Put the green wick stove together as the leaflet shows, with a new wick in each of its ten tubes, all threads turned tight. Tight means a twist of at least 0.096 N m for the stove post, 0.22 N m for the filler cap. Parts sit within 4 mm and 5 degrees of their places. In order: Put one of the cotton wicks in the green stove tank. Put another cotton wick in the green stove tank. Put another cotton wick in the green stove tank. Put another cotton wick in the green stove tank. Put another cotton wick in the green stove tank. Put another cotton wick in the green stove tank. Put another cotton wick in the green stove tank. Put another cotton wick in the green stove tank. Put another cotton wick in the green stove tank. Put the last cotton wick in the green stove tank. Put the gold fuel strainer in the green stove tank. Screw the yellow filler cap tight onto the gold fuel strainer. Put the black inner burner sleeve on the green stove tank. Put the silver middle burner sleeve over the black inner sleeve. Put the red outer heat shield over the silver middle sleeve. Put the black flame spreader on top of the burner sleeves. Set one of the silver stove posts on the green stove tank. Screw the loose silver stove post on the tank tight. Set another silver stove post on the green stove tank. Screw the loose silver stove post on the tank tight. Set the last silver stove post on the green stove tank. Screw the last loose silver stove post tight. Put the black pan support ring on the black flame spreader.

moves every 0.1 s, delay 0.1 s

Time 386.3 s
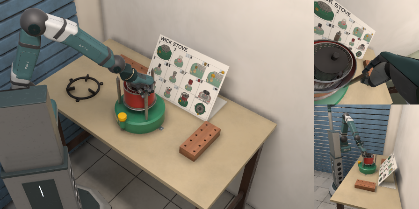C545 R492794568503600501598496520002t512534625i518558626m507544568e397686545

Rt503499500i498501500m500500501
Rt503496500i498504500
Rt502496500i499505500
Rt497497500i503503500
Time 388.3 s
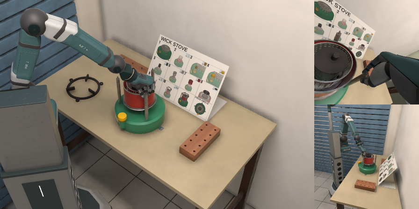C545 R492794568504600501598496520002t513534625i518558626m507544569e397686545

Rt504497500i498504500
Rt503496500i498505500
Rt499497499i500503499
Rt493499499i506501499
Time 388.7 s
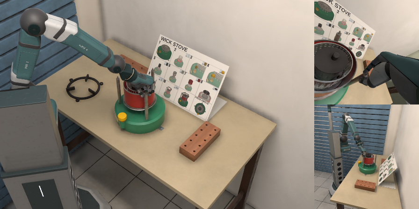C545 R492794568503600501598496520008t516530625i516563626m507544569e397686545

Rt488503500i510497500
Rt488506500i511495500
Rt493507500i506494500
Rt502509499i500491498
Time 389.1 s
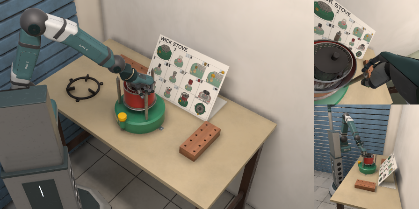C545 R492794568503600501598496520003t504533625i527560626m507544569e397686545

Rt509512498i495488497
Rt510512498i494488496
R500500500t511508499i496492498
Ri496492497
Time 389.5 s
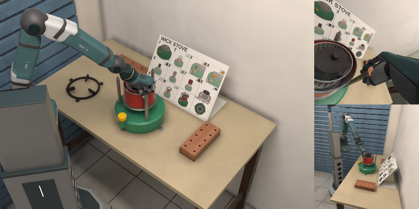C545 R492794568504600501598496520000t505538624i524555625m507544569e397686545

Rt511509498
Rt511510497i496491496
Rt511511496i496490495
hold
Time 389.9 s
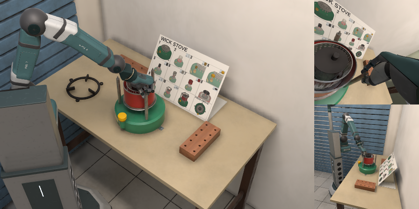C545 R492794568504600501598496520000t509536625i521557626m507544569e397686545

Rt510513495i498488495
hold
Ri500487496
Rt503498500i498502500
